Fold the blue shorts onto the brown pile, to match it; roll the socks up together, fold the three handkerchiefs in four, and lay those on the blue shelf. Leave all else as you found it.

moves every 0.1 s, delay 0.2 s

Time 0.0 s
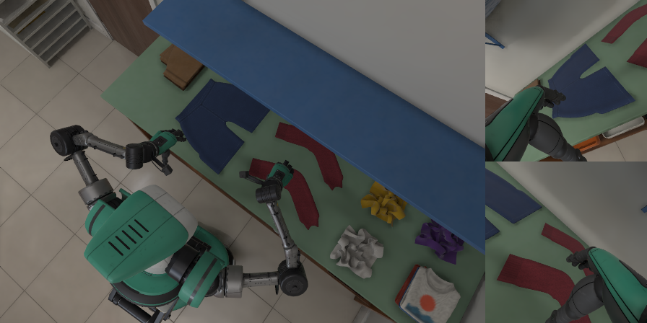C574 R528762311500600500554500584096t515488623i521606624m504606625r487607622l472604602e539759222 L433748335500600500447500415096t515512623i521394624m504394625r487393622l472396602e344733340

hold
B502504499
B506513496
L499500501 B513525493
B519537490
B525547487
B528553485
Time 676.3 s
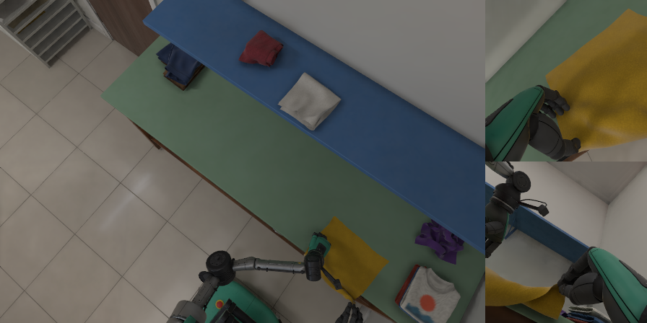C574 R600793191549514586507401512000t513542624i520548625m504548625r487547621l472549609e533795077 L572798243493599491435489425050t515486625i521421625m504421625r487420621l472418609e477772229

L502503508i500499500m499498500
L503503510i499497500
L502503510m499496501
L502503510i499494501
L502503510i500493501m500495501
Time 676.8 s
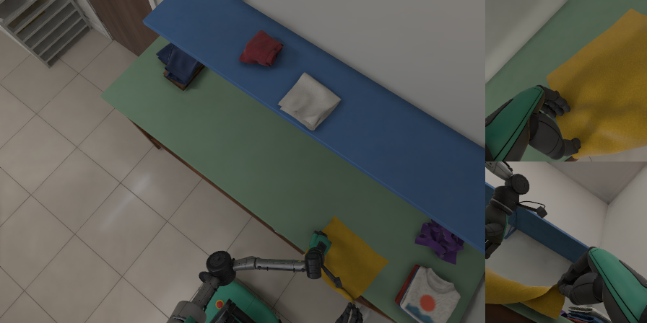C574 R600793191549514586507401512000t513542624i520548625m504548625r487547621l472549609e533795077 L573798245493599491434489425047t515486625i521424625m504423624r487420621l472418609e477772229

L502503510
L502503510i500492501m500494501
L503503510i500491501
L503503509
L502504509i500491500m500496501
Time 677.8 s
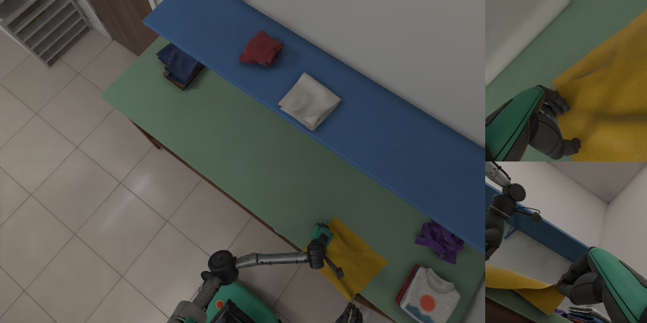C574 R600793191549514586507401512000t513542624i520548625m504548625r487547621l472549609e533795077 L575798253493599491434489426051t515486625i521420625m504420625r487420621l472418609e480769230

hold
Li499493500
Li499494500
hold
Li500496500m499497501
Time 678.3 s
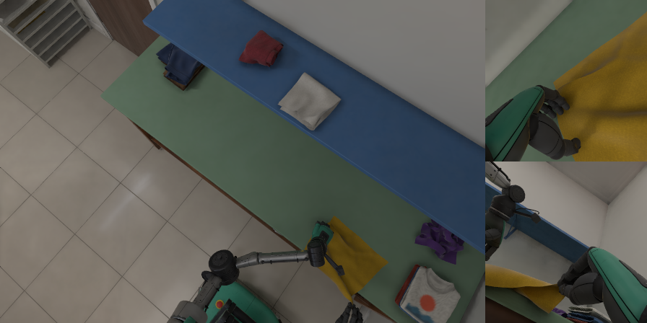C574 R600793191549514586507401512000t513542624i520548625m504548625r487547621l472549609e533795077 L576798254493599492434489426052t515486625i521418625m504420625r487420621l472418609e480769230

hold
L500503503i500497500
L501503504
L501503506i500498500
L501503506
L501503506i500498500
L502503506i500498500
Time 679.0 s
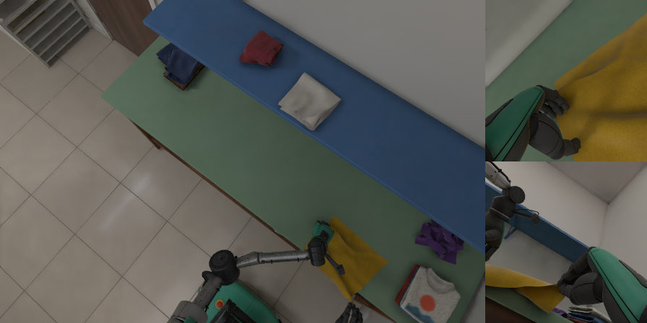C574 R600793191549514586507401512000t513542624i520548625m504548625r487547621l472549609e533795077 L576798255493599492434489426051t515486625i521418625m504421625r487420621l472418609e480768230

hold
L501503504i500498501
hold
hold
Lm500495501
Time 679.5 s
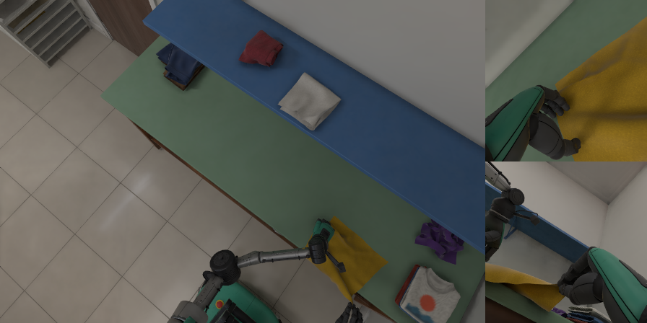C574 R600793191549514586507401512000t513542624i520548625m504548625r487547621l472549609e533795077 L577798257493599491434489425050t515486625i521421625m504422625r487420621l472418609e481767230

Lm500495501
R501501501 L499503501t500503500i500493500m500492501r500498500l501498500
R503503505 L499500501500499501500i500492500m500491501
R505505508499501500500 L498494500501499501500i500491500r500498500l500498500
R505506507 L498483497503499499500l500499500
R503504505 L496475493505500496500i500502500m500500499
R502502502 L491478488509500493500i500504500m500504499
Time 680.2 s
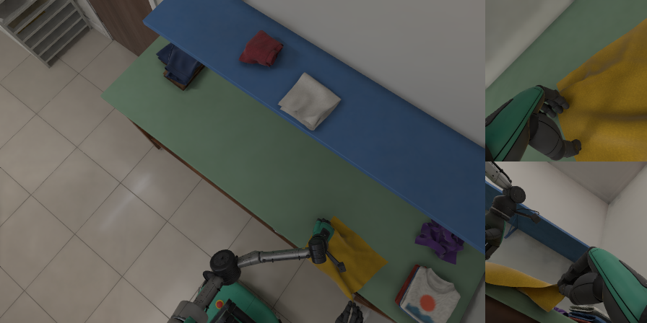C574 R601794193549514586507401512000t513542624i520548625m504548625r487547621l472549609e534795078 L576797257493599492435489425059t515488625i521414626m504414626r487418621l473416609e481767230

R501501502 L487487483511500491500i500504500m500505499
L483494478512501490500
R500501501 L481496475513501489500
R501501501 L480497473513501489500
R501501501 L480497473512501489500e469514498
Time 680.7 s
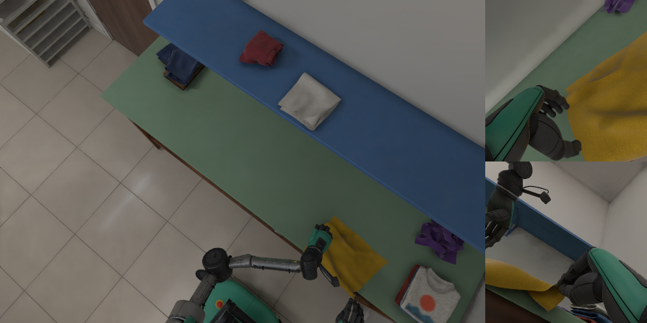C574 R602796195550515586507401513000t513542624i520548625m504548625r487547621l472549609e535796080 L571788250508599510435513425057t515489625i521417626m504417625r487417621l473416609e468774232

L481499475512501489500e471511498
R500501500 L483500478512501489500
L486502480512501489500
R500501500 L487504482513501490500
L488506484513501489500
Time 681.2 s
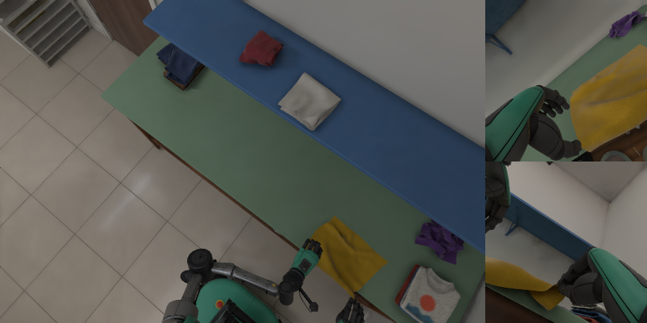C574 R602796195550515586507401513000t513542624i520548625m504548625r487547621l472549609e535796081 L563787240526592530439540431057t515489625i521417626m504417625r487417621l473416609e456780231

L488508485512501489500
R500500500 L489510485512500489500e480506493
L490511486513500489500
L491512489513501489500
R500501501 L493513491512501489500
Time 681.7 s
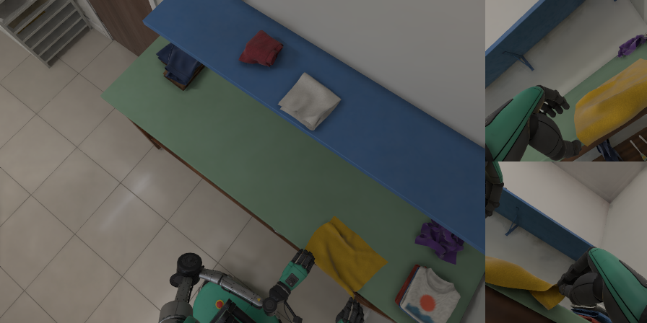C574 R602797195550515586507401513000t513542624i520548625m504548625r487547621l472549609e535796081 L557789232543576549449565444057t515489625i521417626m504417625r487417621l473416609e444784227

L495514493512500489500
R500500500 L496514495513500489500
L497515496513501489500
L498515498513501489500
L499517498512500488500e507504496
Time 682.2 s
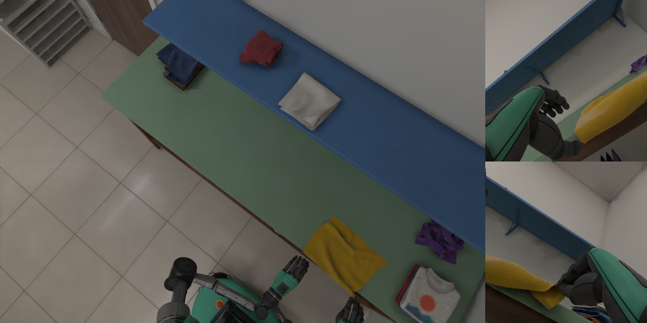C574 R603797195550515586507401513000t513542624i520548625m504548625r487547621l472549609e535797081 L554795228557553563464585461057t515489625i521417626m504417625r487417621l473416609e438787222

L499518498512500489500
L499517499511500490500
L499515500510500491500
L499512500507500493500
L500508500505500496500
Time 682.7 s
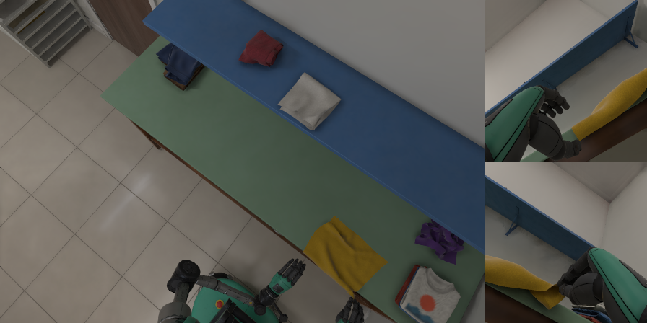C574 R603797195550515585507401513000t513542624i520548625m504548625r487547621l472549609e535796081 L554802228565526571482597482057t515489625i521417626m504417625r487417621l473416609e441790220

hold
L500501500
hold
hold
R499499499
R498498497
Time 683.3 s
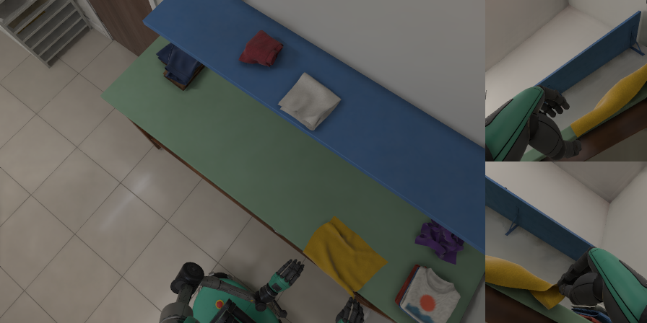C574 R603797195550515585507401513000t513542624i520548625m504548625r487547621l472549609e535796081 L554806228567515573489599490057t515489625i521417626m504417625r487417621l473416609e444791218

R498497495501500499500
R498496494
R497495494
R497495493
R497496494
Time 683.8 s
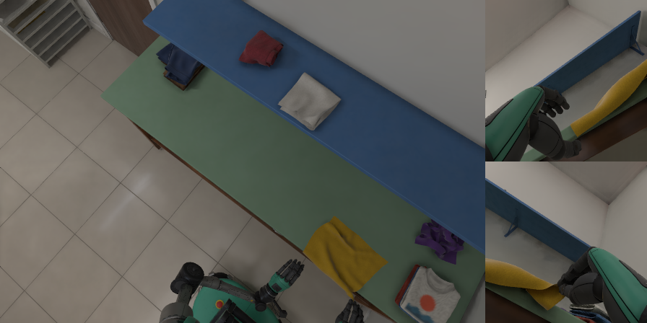C574 R602795193550513586507401512000t513542624i520548625m504548625r487547621l472549609e535796080 L554806228567515573489599489057t515489625i521417626m504417625r487417621l473416609e444791218

R498497495
R498497496
R499498497
hold
hold
